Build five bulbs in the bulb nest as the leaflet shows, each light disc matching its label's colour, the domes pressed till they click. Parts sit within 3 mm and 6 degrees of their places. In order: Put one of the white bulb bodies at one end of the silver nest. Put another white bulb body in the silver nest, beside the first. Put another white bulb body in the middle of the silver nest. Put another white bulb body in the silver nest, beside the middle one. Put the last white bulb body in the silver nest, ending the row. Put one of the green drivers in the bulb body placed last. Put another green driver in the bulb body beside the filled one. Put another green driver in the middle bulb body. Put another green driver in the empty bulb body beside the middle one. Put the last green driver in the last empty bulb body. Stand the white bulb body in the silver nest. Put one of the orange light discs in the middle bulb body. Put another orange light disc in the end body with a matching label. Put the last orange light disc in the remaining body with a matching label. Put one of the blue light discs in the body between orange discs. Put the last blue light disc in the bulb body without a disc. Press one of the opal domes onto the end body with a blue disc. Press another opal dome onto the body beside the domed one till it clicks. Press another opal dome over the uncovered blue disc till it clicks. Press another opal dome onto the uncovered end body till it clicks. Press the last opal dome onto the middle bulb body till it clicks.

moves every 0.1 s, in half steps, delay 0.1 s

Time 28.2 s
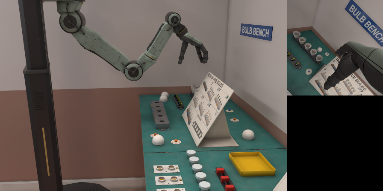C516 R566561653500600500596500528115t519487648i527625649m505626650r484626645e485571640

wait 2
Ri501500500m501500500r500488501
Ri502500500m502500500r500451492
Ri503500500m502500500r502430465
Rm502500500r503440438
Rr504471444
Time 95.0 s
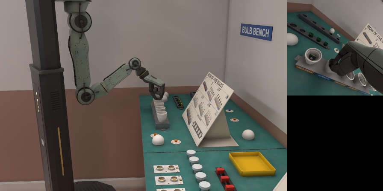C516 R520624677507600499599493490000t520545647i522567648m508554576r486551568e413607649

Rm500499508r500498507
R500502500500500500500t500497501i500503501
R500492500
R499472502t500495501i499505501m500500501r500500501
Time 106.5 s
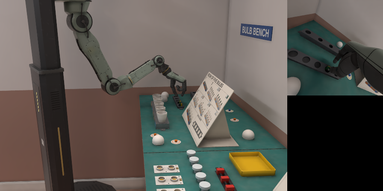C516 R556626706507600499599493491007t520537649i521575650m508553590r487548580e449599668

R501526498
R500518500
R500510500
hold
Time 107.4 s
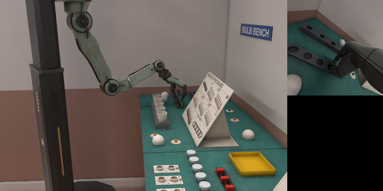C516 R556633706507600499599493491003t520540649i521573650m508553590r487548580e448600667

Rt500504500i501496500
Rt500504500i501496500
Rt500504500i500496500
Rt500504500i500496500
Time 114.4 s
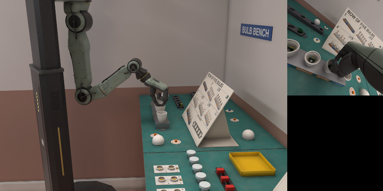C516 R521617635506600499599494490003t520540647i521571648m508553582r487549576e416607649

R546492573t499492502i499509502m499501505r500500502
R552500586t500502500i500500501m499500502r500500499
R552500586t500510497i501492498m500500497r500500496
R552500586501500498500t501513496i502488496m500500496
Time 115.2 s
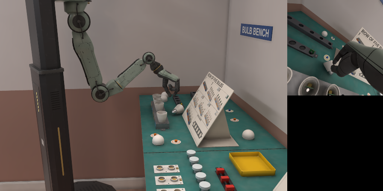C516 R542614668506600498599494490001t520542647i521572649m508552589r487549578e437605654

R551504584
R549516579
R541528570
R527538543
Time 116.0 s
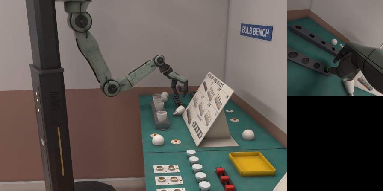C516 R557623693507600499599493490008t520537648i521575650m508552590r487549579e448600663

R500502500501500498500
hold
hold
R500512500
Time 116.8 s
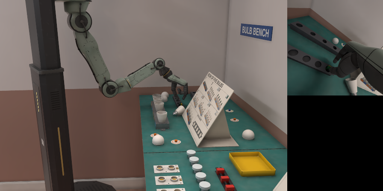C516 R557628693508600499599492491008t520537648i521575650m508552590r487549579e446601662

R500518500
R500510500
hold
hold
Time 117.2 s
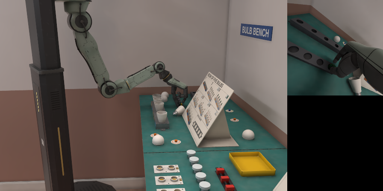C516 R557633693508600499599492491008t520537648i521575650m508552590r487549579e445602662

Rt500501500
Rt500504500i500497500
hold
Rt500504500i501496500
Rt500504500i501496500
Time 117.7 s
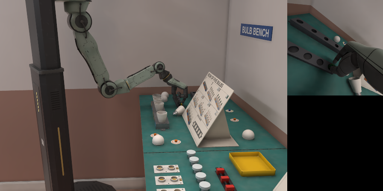C516 R557633693508600499599492491003t520540648i521573650m508552590r487549579e445602662

hold
Rt500504500i500496500
Rt500504500i500496500
hold
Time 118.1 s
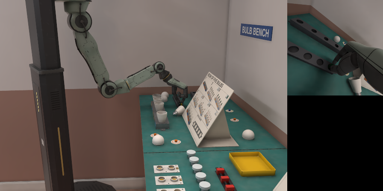C516 R557633693508600499599492491000t520544648i522568650m508552590r487549579e445602662

Rt499504500i500496500
Rt499504500i500496500
Rt499501500i500497500
Rt501503498i501497498m500500499r500500499
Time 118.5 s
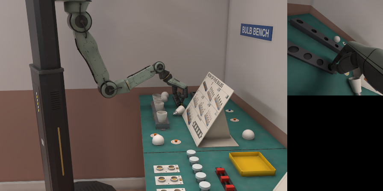C516 R557632693508600499599492491000t519547649i522565651m508552590r487549579e445602662

Rt501507497i501493497m500500496r500500496
Rt501510496i501492496
R500498500t501509497i501492497m500500496r500500496
R500484500m500500496r500500497
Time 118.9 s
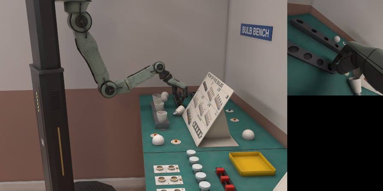C516 R557633693508600499599492491000t520548648i522564649m508552586r487549576e445602662

R498468495t501508498m500500496r500500497
R490458475m500500496r500501497
R479458452m500500496r500501497
R468464429
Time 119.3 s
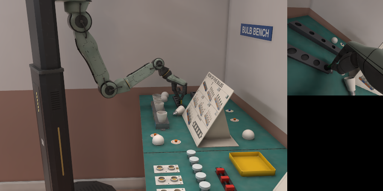C516 R555625690508600499599492491000t520549648i522564650m508553581r487549572e445602661

R463472413m500500497r500501497
R459476405m500501497r500501497
R457476404
R459474405
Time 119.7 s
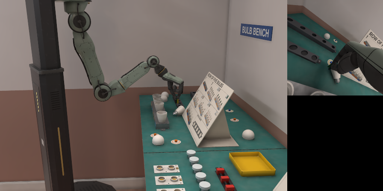C516 R547619671509600500599491491000t520549648i522565650m508553577r487551568e438604655

R459474405
R459476405
R459476405
R459476405499502502500
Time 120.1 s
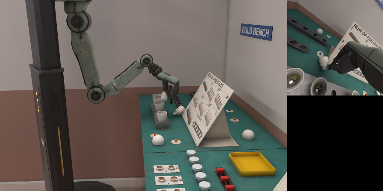C516 R537613650509600500599491491000t520549648i522565650m508554577r487551568e431606649

R459476405
R459474405
R459476405
R460488408
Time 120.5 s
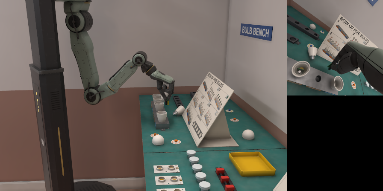C516 R528607629508600500599492490000t520549648i522565650m508554577r487551568e428606646

R462502415
R476524443
R490536475
R498528495
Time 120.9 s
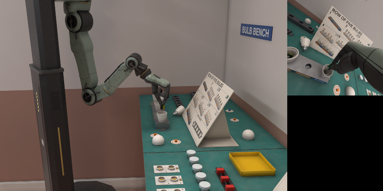C516 R522610614508600500599492490000t520549648i522565650m508554577r487551568e426606643

hold
hold
hold
hold
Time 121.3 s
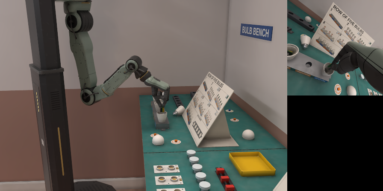C516 R521612613508600499599492490000t520549648i522565650m508554577r487551568e424607644

R500518500
R500536500499500502500
R500542500
R500540500501500503500
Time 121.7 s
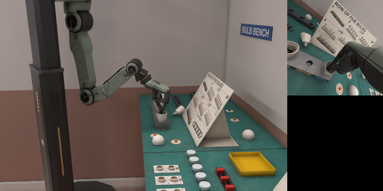C516 R522617613507600499599493490000t520549648i522565650m508554577r487551568e422607645

R500532500
R500522500499500502500
R500512500
hold
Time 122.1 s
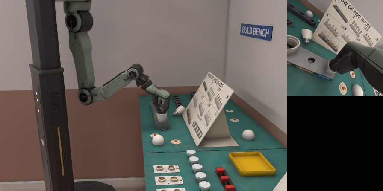C516 R522623613505600500599495490000t520549648i522565650m508554577r487551568e420607646

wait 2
Rt501504499i501496499
Rt500501500i500499500
Rt500499500i500501500
hold
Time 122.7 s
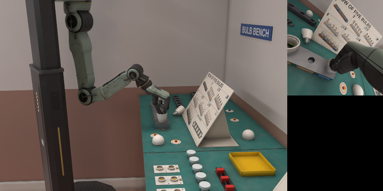C516 R521624613505600499599495490000t520548648i522565650m508554577r487551568e420607646

Rt500499500i500501500
Rt500498500i500502500
Rt500496500i499504500
Rt500495500
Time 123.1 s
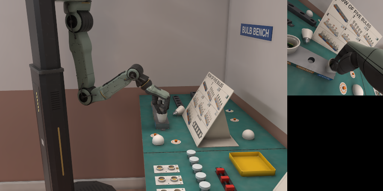C516 R521624613505600499599495490000t519548648i522566650m508554577r487551568e420607646

Rt500495500i499505500
Rt500495500
Rt500494501i499506501
hold
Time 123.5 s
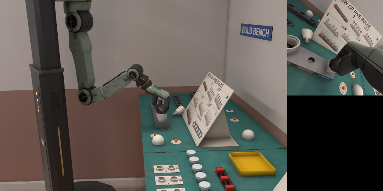C516 R521624613505600499599495490000t520546647i522567648m508554577r487551568e420607646

Rt500494502i499506502m500499513r500498512
Rt500497501i499504501m500499511r500498510
Rm500500508r500499507
R500498500i500503501m500501500
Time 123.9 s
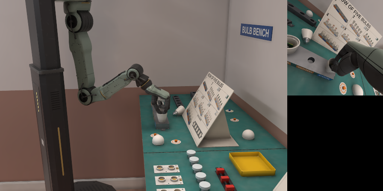C516 R521624613505600499599495490000t520546647i522568649m508552586r487549576e420607646

R500490500m500500498r500500498
R500486500
R500484500
R500486500m500500499
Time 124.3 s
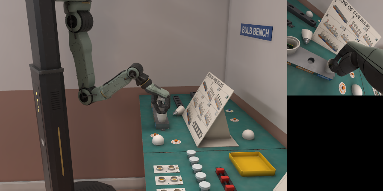C516 R521622613505600499599495490000t520544648i522570650m508553586r487549576e420607646

Rt500498501i499501501m500500504r500500504
Rt500500501i499500500m500500503r500500503
Rt500501500i500499500m500500501r500500501
Rt500499500i500501500m500500502r500500501
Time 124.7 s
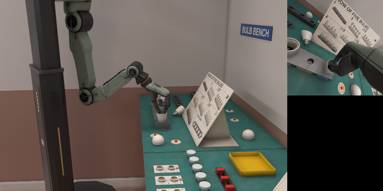C516 R521620613505600499599495490001t519542648i521571650m508552588r487549578e421607645

R501488503500502500500t500495500i500504500
R502468505500504500500t500491500i499508500
R510466519503512499500t500490500i499510500r500500501
R525484545504524499500t500489500i498511500
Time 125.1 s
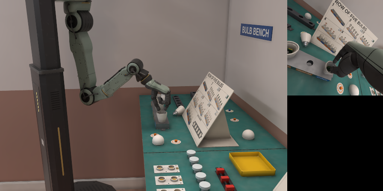C516 R522616614506600499599494488008t519537648i521575650m508552590r487549579e423607645

R532502560504532501500t500491500i499508500
R532508560504534499500i499505500
R530508553505536498500
R529508550504536499500
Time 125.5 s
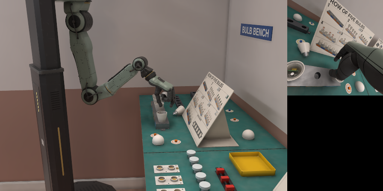C516 R529616626506600502593495464023t519527648i520585650m508553590r487549580e424607647

R527508550504534499500
R527510550504536499500
R527510550504536499500
R529508550505534498500
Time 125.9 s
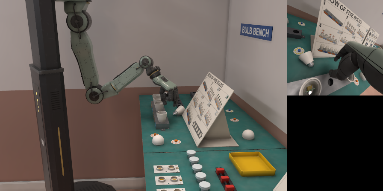C516 R535618637507600503579497439023t519527648i520585650m508553590r487549580e429606649

R528510552506534500500
R531510557506536500500
R530516553504532499500
R520526539502522501500
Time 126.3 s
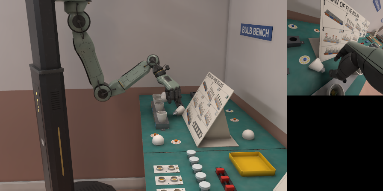C516 R541620650509599505560499420023t519527648i520585650m508553590r487549580e438604653

R511526523502512501500
hold
hold
hold
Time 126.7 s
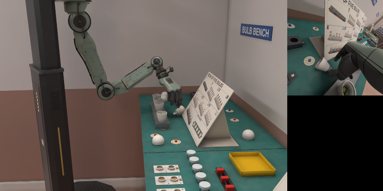C516 R544624654509599505553500415023t519527648i520585650m508553590r487549580e442603656

hold
R502520501
R502542501
R500552500
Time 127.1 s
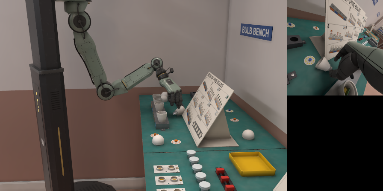C516 R544628654508600505553500415023t519527648i520585650m508553590r487549580e442603656

R500550500
R500540500
R500526500
R498512499
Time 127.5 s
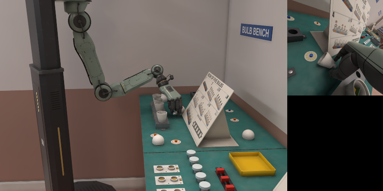C516 R544637654508600505553500415023t519527648i520585650m508553590r487549580e439604655

hold
hold
Rt500502500i500498500
Rt500505500i500495500
Rt500508500i501492500
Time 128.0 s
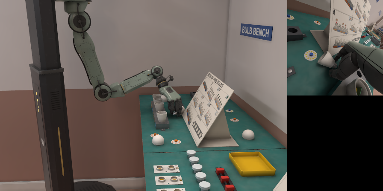C516 R544638654509599505553500415022t519527648i520585650m508552590r487549580e438604655

Rt500510500i501490500
Rt500510500i501490500
Rt500508500i501495500
Rt500500499i500497499m500500499
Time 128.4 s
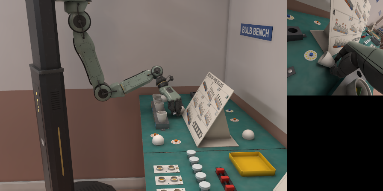C516 R544638654509599505553500415009t519536649i521576651m508552590r487549580e438604655

Rt501505498i501492497m500500497r500500497
Rt502509497i502487496m500499496r500500496
Rt502511497m500500496
Rt502513497i502488497m500500496r500500497
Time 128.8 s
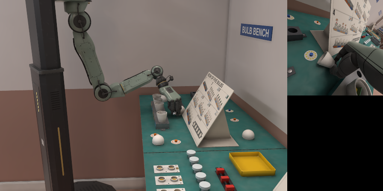C516 R544638654509599505553500415009t520535648i521574650m508552587r487549577e438604655

Rt501513497m500500496r500500497
Rm500500496r500500497
Rm500500496r500500497
Rm500500496r500501497
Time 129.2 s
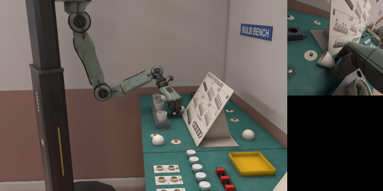C516 R544638654509599505553500415009t520536648i521575650m508553582r487549573e438604655

R501500503
R502500511500488500500m500500497r500501497
R503500520500476500500
R503500522501470498500m500501498r500501498
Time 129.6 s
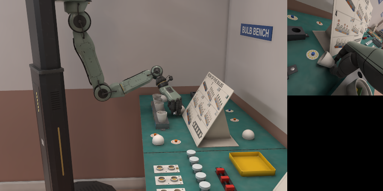C516 R544638655508600506559500419009t519536648i521575650m508553578r487550570e438604655

R503500522501468498500
R502500520500468500500m500501499r500502499
R502500520500468500500
R502500520502468501500
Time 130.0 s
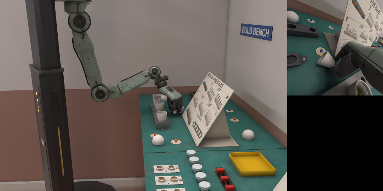C516 R545638660507600507576500435009t519536648i521575650m508554576r487551568e434605654

R503500522502470501500
R503500522501470498500
R503500522501474498500
R502500513500486500500
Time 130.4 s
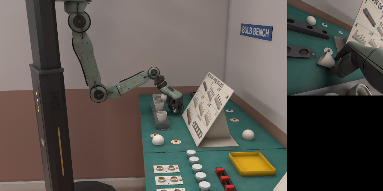C516 R545638665505599509589500455009t519536648i521575650m508554576r487552568e432605653

R501500504
hold
hold
Rt501509498i501491498
Rt500503499i500497499
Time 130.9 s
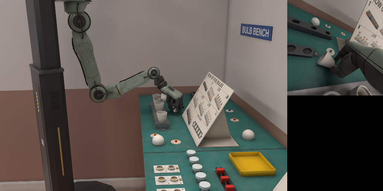C516 R545638666505599509591500458009t519536648i521575650m508554576r487552568e432605653

Rt500499500i500501500
hold
Rt500499500i500501500
Rt500499500
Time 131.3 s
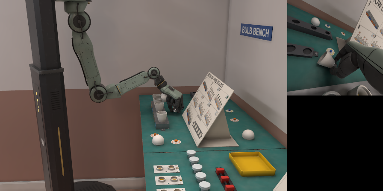C516 R545638666505599509591500458012t519534649i521577650m508554576r487552568e432605653

Rt500497500i499503500
Rt500493500i499508499m500499503r500499503
Rt500492500i499509499m500497505r500499506
Rt500495500i499506500m500499509r500499506
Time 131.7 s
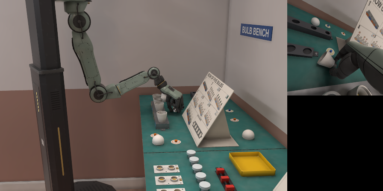C516 R545638666505599509591500458019t519530649i520582650m508553578r487551569e432605653

Rm500499508r500499506
Rm499501507r500498505
R500496500m499501504r500498505
R500480500
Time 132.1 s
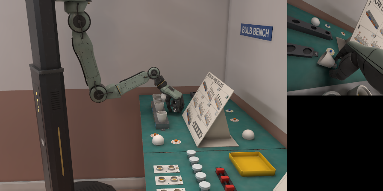C516 R545638666504599509591500458024t519526649i519586650m508552587r487549577e432605653

R500458500m500501502
R500434500
R500418500m500500501
R500426500
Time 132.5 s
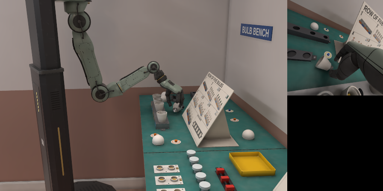C516 R545627666505599509591499458024t519526649i519586650m508553589r487549579e435605653

R500446500
R500470500
hold
hold
